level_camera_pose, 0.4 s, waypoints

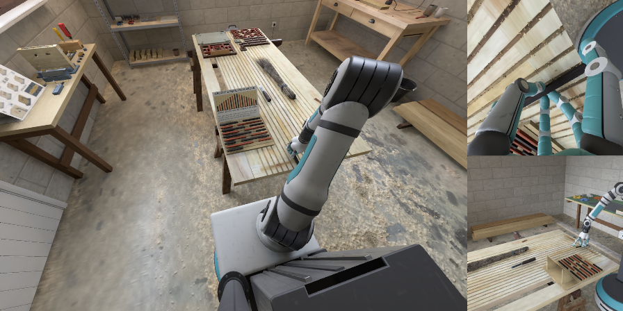R 358 757 521, 1 100 10, -97 4 -24, 11, tips 0 -13 146, 89 -29 145, 7 11 146, -9 11 145, -90 -29 145. Base. Head -15 56. Camera 1538, 0 83 56, 100 0 0
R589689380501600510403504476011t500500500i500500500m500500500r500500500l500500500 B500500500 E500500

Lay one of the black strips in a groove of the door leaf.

R589690380501600509403503475000t500508495m498492497r501493497 E501500
